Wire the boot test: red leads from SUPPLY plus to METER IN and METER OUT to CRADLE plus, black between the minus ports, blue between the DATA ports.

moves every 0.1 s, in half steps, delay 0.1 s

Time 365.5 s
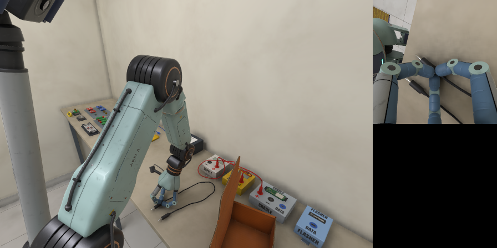C526 R477654383466591477575541552006t500490630i510504631m489505631e484522357

R500490500t500498501i499501500m501500499
R500488500t500499501
R500484500t500499501
R500480500i498500499m502500499
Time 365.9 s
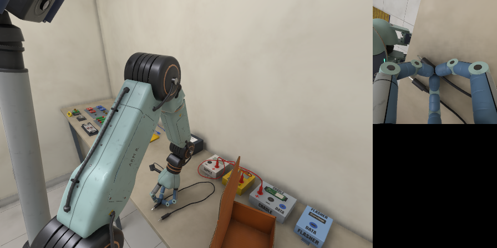C526 R477652383466591477575541552007t500489631i510504631m489505631e483521356

R500478500t500501499i497499498m503499498
R500484500t500502498i496499497m504498497
Ri495499497m505498497
hold
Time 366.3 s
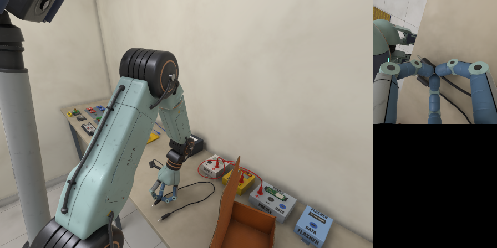C526 R477647383466591477575541552006t500489630i510504631m489505631e482519353

R500500500t500499501i498501499m502500499
R500490500t500498502i499501500m501500499
R500478500
R500480500i499501500
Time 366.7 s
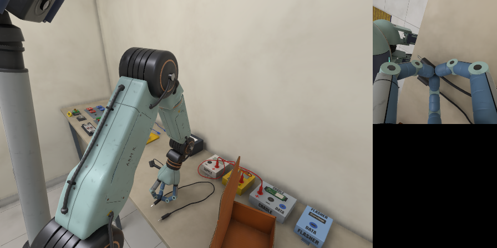C526 R477646383466591477575541552006t500489630i510504631m489505631e482518353

R500490500
Rt500501500i498500499m503499499
hold
R500500500500500498500
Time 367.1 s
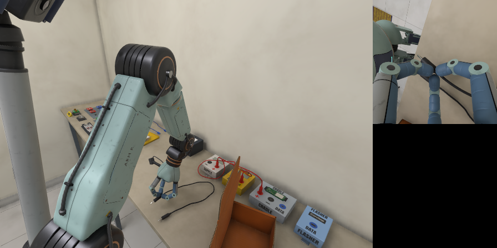C526 R477644383466591477575541552007t500489631i510505631m489505631e481517351

R502488506503500494500
R505472514507502489500
R510448523510502481500
R515424533514504475500
